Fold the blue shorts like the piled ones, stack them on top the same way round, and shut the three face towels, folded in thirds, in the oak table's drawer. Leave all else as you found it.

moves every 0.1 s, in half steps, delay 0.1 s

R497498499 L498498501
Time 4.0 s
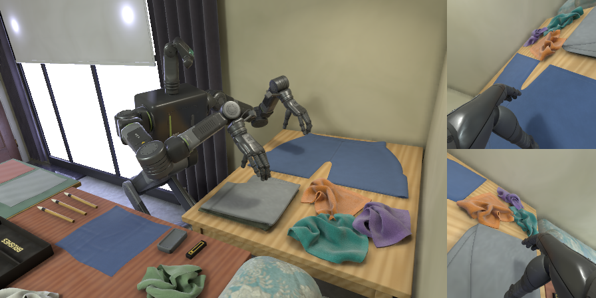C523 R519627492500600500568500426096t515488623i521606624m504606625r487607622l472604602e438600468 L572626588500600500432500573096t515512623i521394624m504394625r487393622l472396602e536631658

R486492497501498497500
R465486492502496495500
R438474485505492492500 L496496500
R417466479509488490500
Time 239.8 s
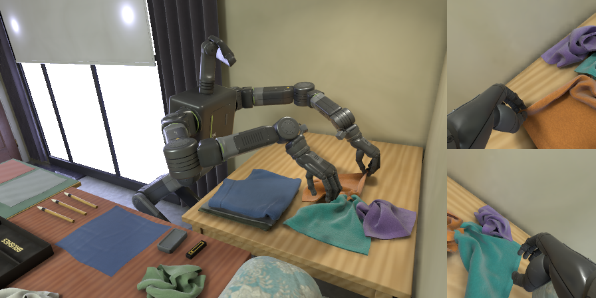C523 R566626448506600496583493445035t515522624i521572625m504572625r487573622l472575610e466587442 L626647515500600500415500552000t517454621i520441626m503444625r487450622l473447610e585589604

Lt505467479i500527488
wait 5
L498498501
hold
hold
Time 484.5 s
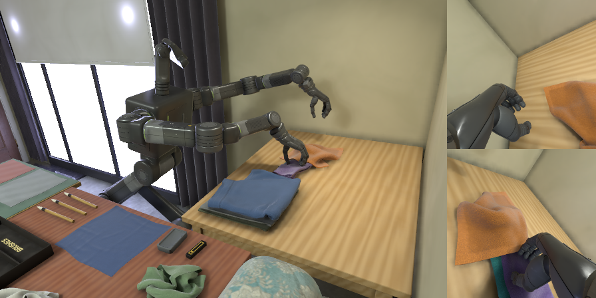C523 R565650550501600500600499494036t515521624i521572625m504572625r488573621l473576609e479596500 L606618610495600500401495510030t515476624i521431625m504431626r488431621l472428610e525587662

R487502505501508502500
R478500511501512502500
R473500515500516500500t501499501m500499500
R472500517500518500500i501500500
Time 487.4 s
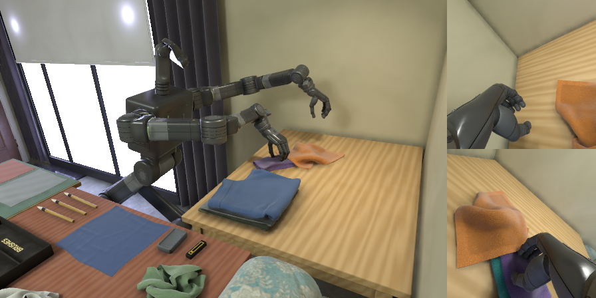C523 R550648566500600500585500448036t515521624i521572625m504572626r488573621l473576609e483593513 L605618610495600500401495509030t515476624i521431625m504431626r488431621l472428610e525587663

R498446494496486500500l500499500 L458498486500494500500
R505452485493476498500 L456498485500492500500
R510464475490468497500t500501500l500499500 L460498486501492502500
R516472464490464497500 L460500486501492502500
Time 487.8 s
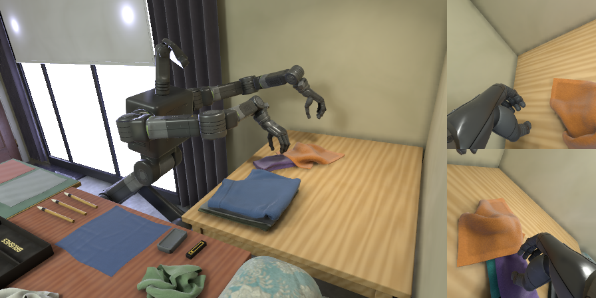C523 R550639565501600498590498456035t515522624i521571625m504571626r488572621l473575609e482588511 L598618608495600500400495506030t515476624i521431625m504431626r488431621l472428610e524587666

R521476455490462497500t500502500m500499500r500499500 L462500485500492500500
R526480451490462497500t500501500i500499500 L459500484500494500500
R526484451490464495500t500501500i500500501l500499500 L457500484500492500500
R525490454490464495500i500499500e487508462 L454500481500492500500
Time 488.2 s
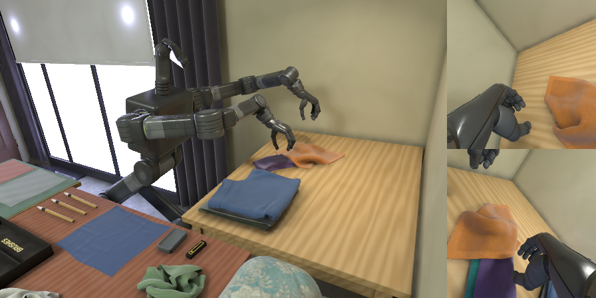C523 R555634556504599491598495483033t515523624i521571625m504570626r488571621l473574609e479584501 L590619605495600500400495500030t515476624i521431625m504431626r488431621l472428610e523588668

R526494456490464495500r500499500 L452500480500492500500
R526500458490464495500 L448502477501490502500
R527502459490464495500i500499500l500499500 L448504477501490502500e501494497
R525504460492464495500 L445504474500490500500
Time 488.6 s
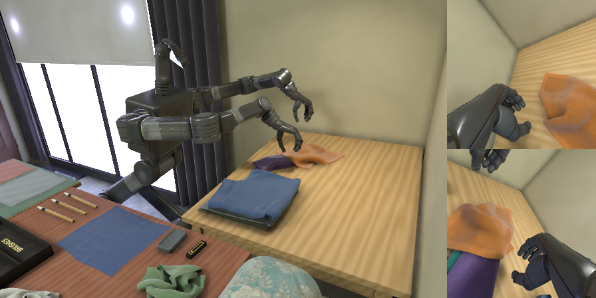C523 R560633548509599486600492504032t515523624i521570625m504570626r488570621l473573609e477586495 L582619601495600500400495495030t515476624i521431625m504431626r488431621l472428610e522588668

R529506459492464495500t500501500m500499500 L440504474500490500500
R531510458492464495500 L437506471500490500500
R530512461492466495500 L440508472501490502500
R524512467492472495500 L450506477500492500500
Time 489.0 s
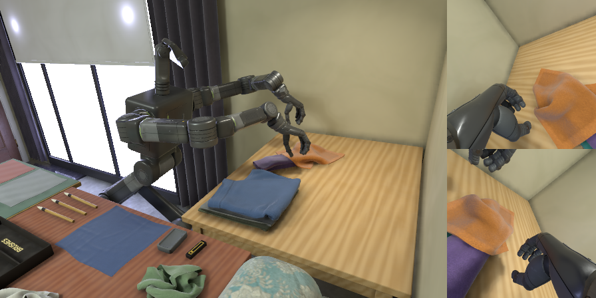C523 R567635540516597482594490531031t516524624i521569625m504570626r488570621l473572609e475589490 L570621596495600499401495487030t515476624i521431625m504431626r488431621l472428610e523587667

R517508476494480496500 L463502482500494500500
R508504488 L479500491
R502500495499496498500 L490498497
hold
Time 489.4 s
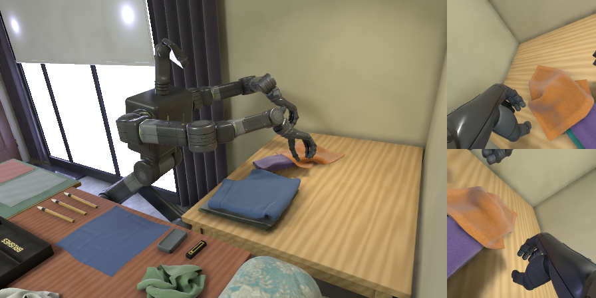C523 R571637535520596481590489542030t516524624i521569625m504569626r488570621l473572609e474590489 L564622593495600499402495483030t515476624i521431625m504431626r488431621l472428610e524588665

hold
hold
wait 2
L499496496
hold
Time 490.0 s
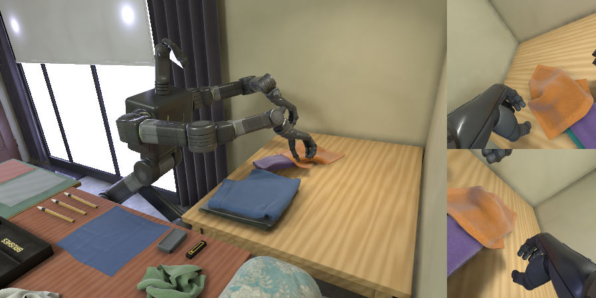C523 R571637535521596481590489543030t516524624i521569625m504569626r488570621l473572609e474590489 L564622593495600499402495483030t515476624i521431625m504431626r488431621l472428610e524588665

hold
hold
R496496500
R492496497 L497498497 B501500501
R491496493500502500500 L493498494500502500500 B502500503
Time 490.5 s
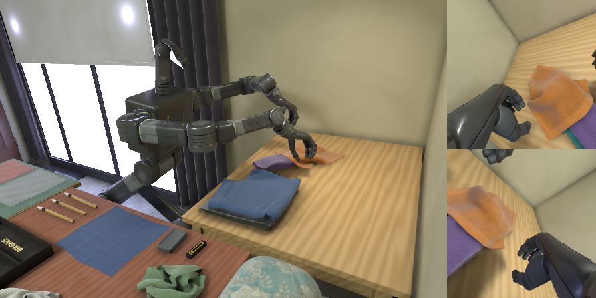C523 R571637536521596481590489543030t516524624i521569625m504569626r488570621l473572609e474590489 L564622593495600499402495483030t515476624i521431625m504431626r488431621l472428610e524588665

R487498490 L492498490 B503500506
R486500486500504500500 L490498487500504500500 B504499508
R481498484500504500500 L487496484500504500500 B506499510
R475498480500504500500 L486496480500504500500 B507499511
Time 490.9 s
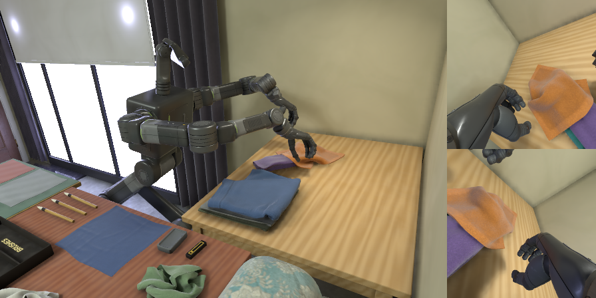C523 R571637536521596481590489543030t516524624i521569625m504569626r488570621l473572609e475590487 L564622593495600499402495483030t515476624i521431625m504431626r488431621l472428610e524588665

R473498476500506500500 L485498478500506500500 B508500513
R471498475500506500500 L484498476500506500500 B509499515
R466496474500508500500 L481498473500508500500e507492484 B510499517
R462498470500508500500 L478498470500508500500 B511499518
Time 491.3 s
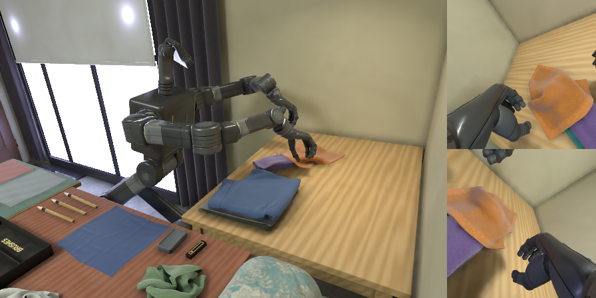C523 R571637536521596481590489543030t516524624i521569625m504569626r488570621l473572609e479590483 L564622593495600499402495483030t515476624i521431625m504431626r488431621l472428610e525588665

R461498466501508502500 L477496468500508500500 B512499520
R460498464501508502500 L477498468500508500500 B513499521
R458498463500510500500 L478498466500510500500 B513499522
R455498462500510500500 L475498463500510500500 B514499523
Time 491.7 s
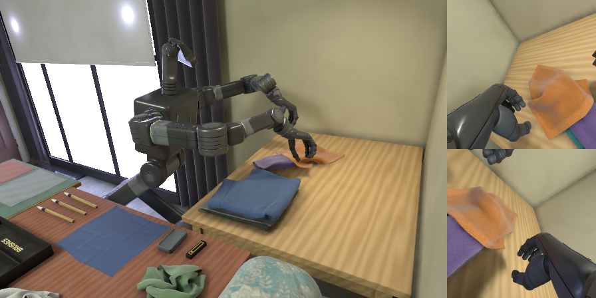C523 R571637536520596481590489543030t516524624i521569625m504569626r488570621l473572609e486589475 L564622593495600499402495483030t515476624i521431625m504431626r488431621l472428610e527586666

R453496462500510500500 L472496461500510500500 B514499524
R452496461500510500500 L472496461500510500500 B514499524
R452498459500510500500 L471498460500512500500 B515499525
R452498459500510500500 L471498460500510500500 B515499525
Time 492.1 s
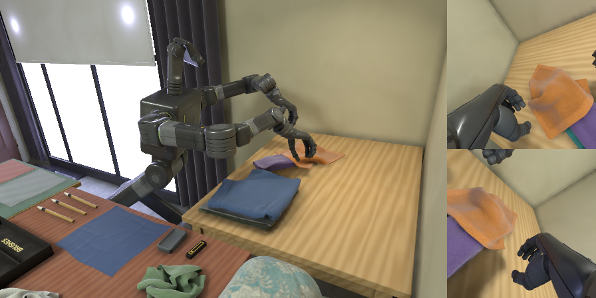C523 R570637536521596481589489543030t516524624i521569625m504569626r488570621l473572609e493588470 L564622593495600499402495483030t515476624i521431625m504431626r488431621l472428610e528586667

R452498459501512502500 L473498459500510500500 B515499525
R451498457501512502500 L474498461500510500500e512492476 B515499525
R451498457500512500500 L472496461500512500500 B515498526
R452498459498510501500 L472496461500512500500 B515498526
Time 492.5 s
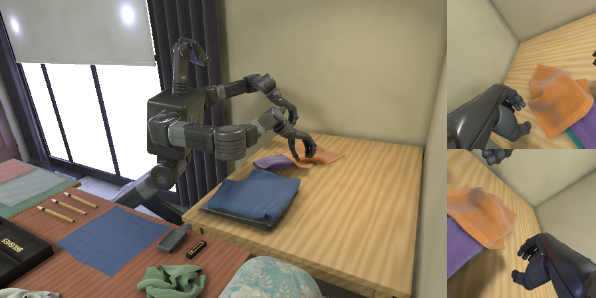C523 R571637536521596482590489543030t516524624i521569625m504569626r488570621l473572609e498588466 L564622593495600499402495483030t515476624i521431625m504431626r488431621l472428610e530586667

R452500461498510501500 L473498459500510500500 B515499524
R455498462500510500500 L475498463500510500500 B514499523
R456498464500510500500 L475500464500510500500 B514499523
R458498465500510500500 L476498466500510500500 B513499522
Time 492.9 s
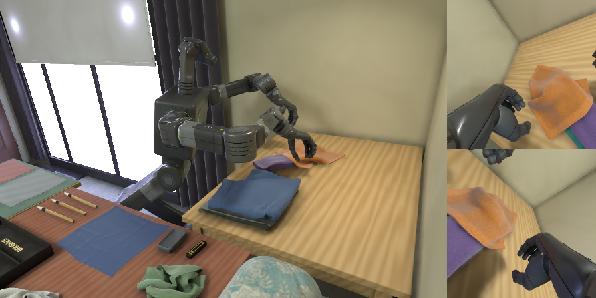C523 R570637536521596481590489543030t516524624i521569625m504569626r488570621l473572609e508588461 L564622593495600499402495483030t515476624i521431625m504431626r488431621l472428610e532585667

R459496467500508500500 L476496466500508500500 B512499521
R462498470501508502500 L479498469500508500500 B511499519
R465498471498508501500 L478498472500508500500 B511499518
R468498474498508501500 L482498475500508500500 B510499517
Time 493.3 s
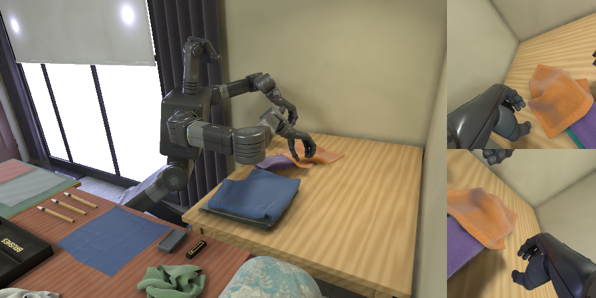C523 R570637536521596482590489543030t516524624i521569625m504569626r488570621l473572609e514588459 L564622593495600499402495483030t515476624i521431625m504431626r488431621l472428610e534585667

R473500476500506500500 L485498478500506500500 B509499515
R475498480500504500500 L486498480500506500500 B508499513
R478496481500504500500 L485498482 B507500511
R482498486500504500500 L489498487500504500500 B505500509
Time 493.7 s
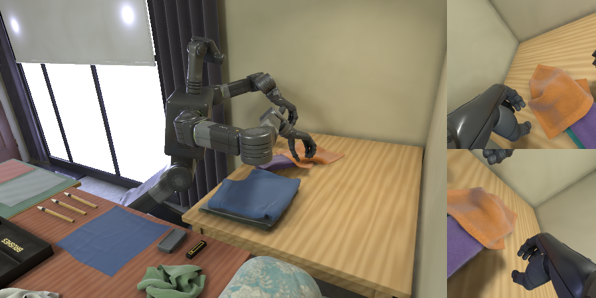C523 R571637536521596481589489543030t516524624i521569625m504569626r488570621l473572609e517588458 L564622593495600500402495483030t515476624i521431625m504431626r488431621l472428610e535584667

R483498489500504500500 L490498491 B504500507
R487498494 L493498494 B503499505
R492498495 L495498493500502500500 B502500504
L497498497
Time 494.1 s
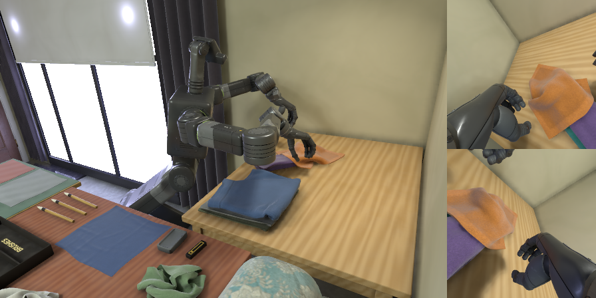C523 R570637536521596481589489543030t516524624i521569625m504569626r488570621l473572609e520589457 L564622593495600500402495483030t515476624i521431625m504431626r488431621l472428610e536584668

Le499494503
hold
hold
hold
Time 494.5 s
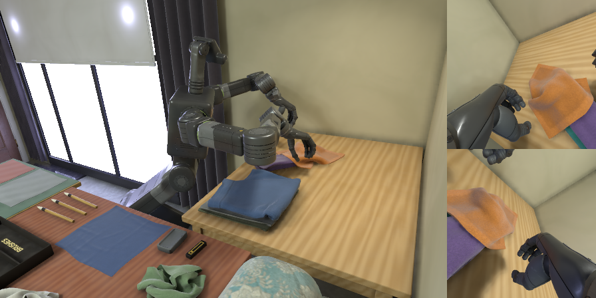C523 R570637536521596481589489543030t516524624i521569625m504569626r488570621l473572609e520589457 L564622594495600500402495483030t515476624i521431625m504431626r488431621l472428610e535584668

R504498505500494500500t500501500m500499500r500499500l500499500 L498498501
R508500510500486500500r500498500l500498500
R513504516501478502500t500505499i500498499m500498499
R515508522501472502500t499501500i500498500m500499500
R518510523499468503500t500504499m500499500
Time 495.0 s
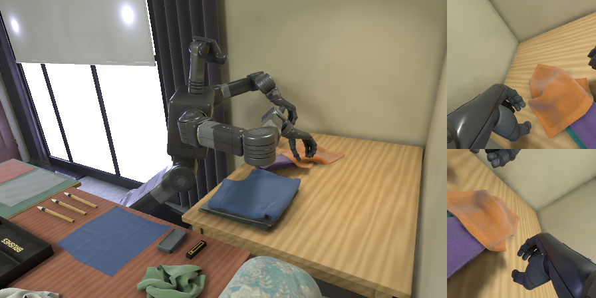C523 R572638538522596484585490552026t516527624i521568625m504568625r488568621l473571609e520589457 L563622594495600500402495483030t515476624i521431625m504431626r488431621l472428610e535584668

R518512525499466503500t500499500r500499500l500499500
R516514526501466502500t500502500m500499500
R516518524501468502500t500498501
R514524525500468500500t500503500i500498500m500499500
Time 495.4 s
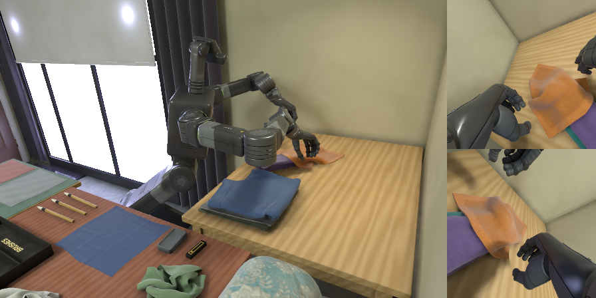C523 R576640543523597488573491568025t515527624i521568625m504567625r488568621l473570609e521590458 L564622594495600500402495483030t515476624i521431625m504431626r488431621l472428610e535584668

R514526525500468500500t500499500i500499500
R511526522502472499500
R508518516502480499500
R504510509
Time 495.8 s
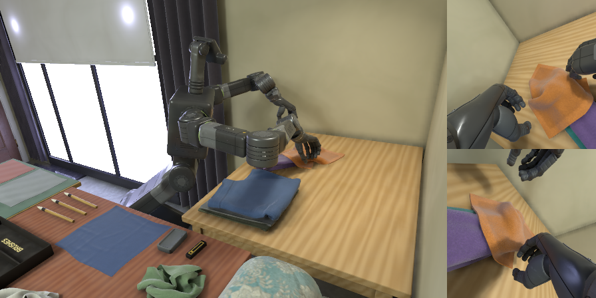C523 R579646547524597493558492581024t515527624i521566625m504566625r488567621l473570609e522592459 L564622594495600500402495483030t515476624i521431625m504431626r488431621l472428610e535584668

R501502504500496500500
hold
R498498501
hold
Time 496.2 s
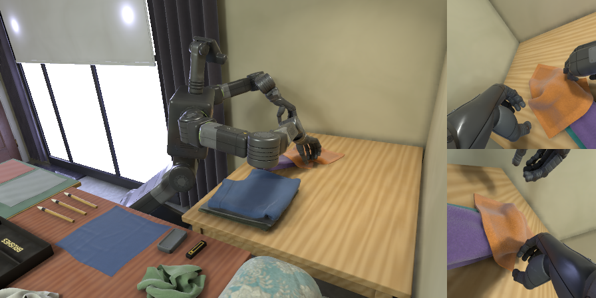C523 R580647548525597494554491584025t515527624i521566625m504566625r488567621l473570609e523592460 L564622594495600500402495483030t515476624i521431625m504431626r488431621l472428610e535584668

hold
hold
R497498503
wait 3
R498504501
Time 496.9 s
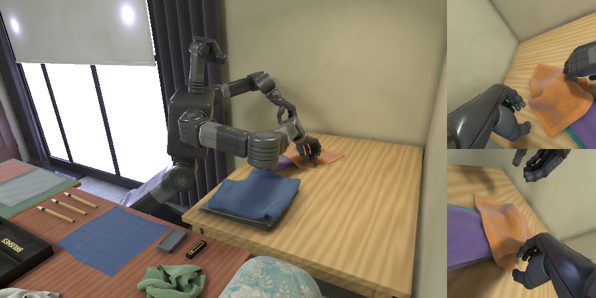C523 R579647549525597494554491584025t515527624i521566625m504566625r488567621l473570609e523593460 L564622594495600500402495483030t515476624i521431625m504431626r488431621l472428610e535584668

R498510501
R499516503
R499520503
R499522503
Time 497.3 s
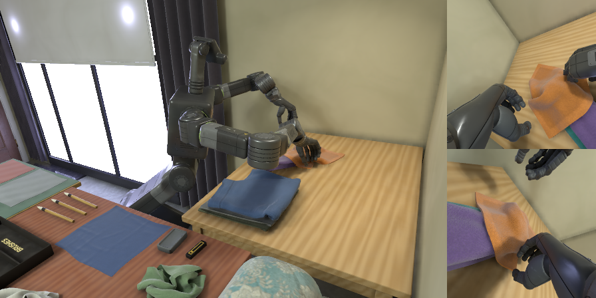C523 R579650549525597494554491584025t515527624i521566625m504566625r488567621l473570609e523594460 L564622594495600500402495483030t515476624i521431625m504431626r488431621l472428610e535584668

R498522501
R498518501
R499514503
hold
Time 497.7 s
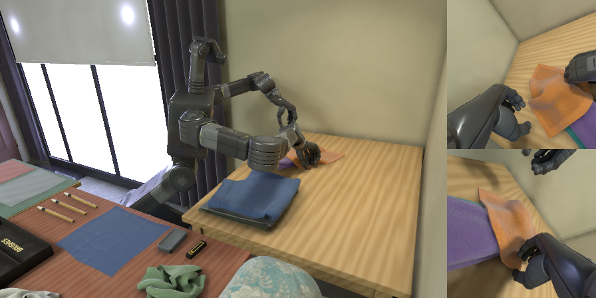C523 R579654549525597494554491584025t515526624i521566625m504566625r488567621l473570609e524596461 L563622594495600500402495483030t515476624i521431625m504431626r488431621l472428610e535584668

R498508501t500501500
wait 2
Rt501501500r500496500l500496500
R500508500t502513497i500494499m500497499r500494500l500493500
Rt504528490i500486495m500492497
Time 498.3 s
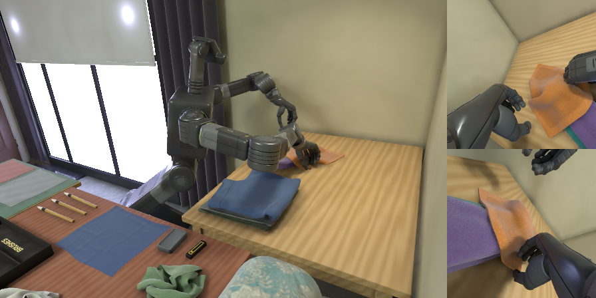C523 R579654550525597494554491584025t514526624i521566625m504566625r488565621l473567609e524596461 L563622594495600500402495483030t515476624i521431625m504431626r488431621l472428610e535584668

Rt506540481i499479492m500488496r500497500
R497504499502500499500t504530484i499482493m500490496r500497500l500498500
R497502499503500497500i499483494m500493498r500497500l500498500
R497502499503500497500t504525486i500481493m500494498r500497500l500497500
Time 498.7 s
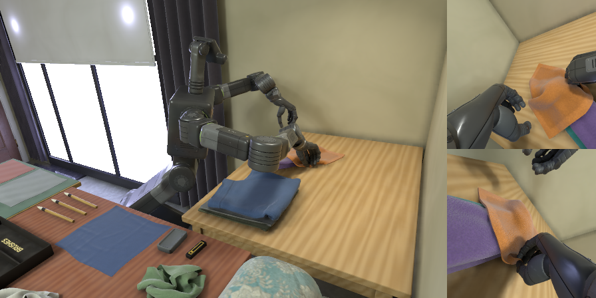C523 R580654550525597495554490584000t516545619i520560623m504557622r488560621l473562609e523597461 L564622594495600500402495483030t515476624i521431625m504431626r488431621l472428610e535584668

R500502500503500497500t504526485i500480492m501493498r500497500l500497500
R500502500504500499500i499479492m501493498r500497500l500496500
R498504501506500498500t504527484i499478491m501492497r500496500
Rl500497500
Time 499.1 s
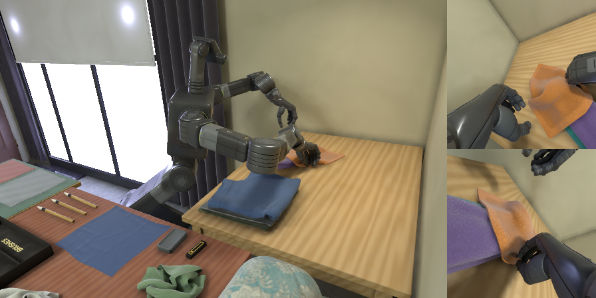C523 R580654550527596498553487584000t515545620i519560624m504555623r488557621l473559609e523598460 L563622594495600500402495483030t515476624i521431625m504431626r488431621l472428610e535584668

R497502499t506527485i504478492
Rt505525486i504479492m501494498r500499500
Rt505527485i503478491m501493497r500499500l500499500
Rt505529483i502476490m500491497r500498500l500498500
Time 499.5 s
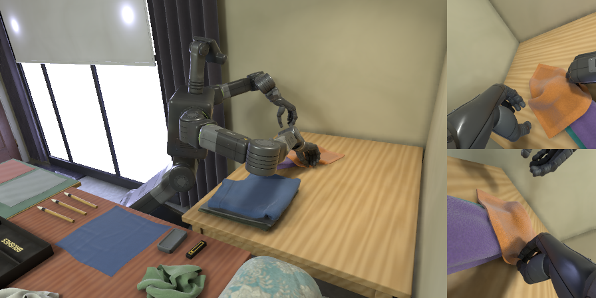C523 R580654550528596499553485583000t516545620i520559625m505555623r488554621l473556609e522599459 L563622594495600500402495483030t515476624i521431625m504431626r488431621l472428610e535584668

Rt504529482i498476489m500490496
Rr500498500l500498500
Rt505529482i499475489
hold
hold
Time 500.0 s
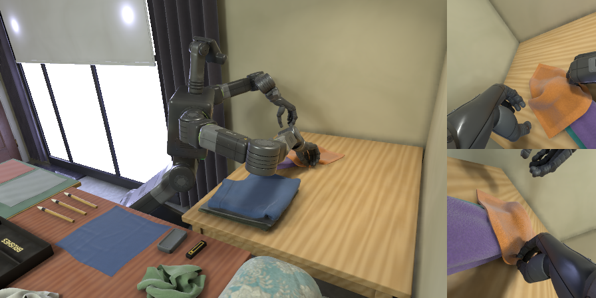C523 R580654550528596500553485583000t516547620i522558625m504554624r488551621l473553609e522599459 L563622594495600500402495483030t515476624i521431625m504431626r488431621l472428610e535584668

Rt504530482m500490496r500499500l500499500
Rm500490495
Rt504531481i497475489
R496500500499502503500m502490495r500499500l500499500 L496504500
R497490497500504504500i497474488m502490495 L489512500499504498500
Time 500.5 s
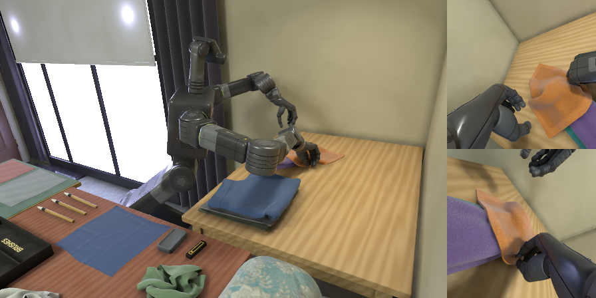C523 R580654550528596500553485583000t517547621i522558626m503553624r488550621l473552609e522598459 L563622594495600500402495483030t515476624i521431625m504431626r488431621l472428610e535584668

R499476496498508507500t505531480r500499500l500499500 L482526498500508496500
R498460494500512511500t504529483i498475489e506468504 L475538497502510493500
R497448499501516513500t502523488i498479491m500493496 L473546496501510491500
R497446499501516513500t501516493i498483494m500495498r500499500l500499500 L475548497499508492500
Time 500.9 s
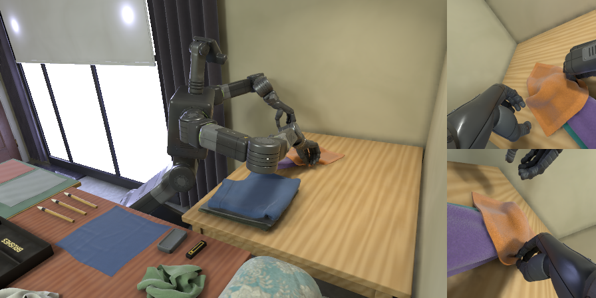C523 R580650549524597498558487581000t517547621i522558626m504552624r488549621l473551609e523596459 L561627593497600500401497487030t515476624i521431625m504431626r488431621l472428610e535586669

R496446501502518512500t500512495i495486495m500496498 L479550495500506494500
R495446504502518512500 L481552495500502496500
R493448505503518514500i496485495 L482552492500502496500e503526492
R491448505502518512500 L484552493500502496500e503526492
